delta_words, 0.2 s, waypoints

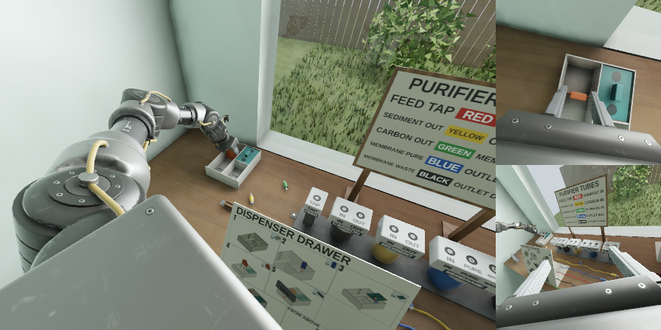R 579 278 -158, -10 35 93, 99 10 7, 110. L -74 671 762, 25 87 42, 86 0 -51, 42. Base. Head 46 45. Camera 740, 0 71 70, 100 0 0

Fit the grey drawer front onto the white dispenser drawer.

R right 0 L left 3 up 16 near 3 tipaway 0 open 5 B500500500
